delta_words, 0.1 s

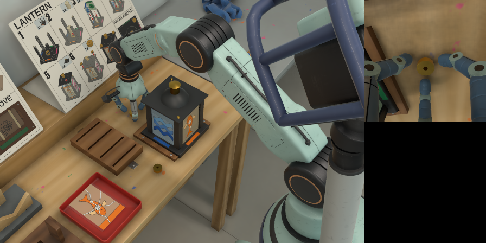R -152 1078 1011, 0 100 0, -22 0 98, 43, tips 0 -29 147, 25 15 146, -26 15 147. Base. Camera 1099, 0 74 67, 100 0 0

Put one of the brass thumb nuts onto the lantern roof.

R down 6 tipaway 0 close 1t500499500i500500500m499501500
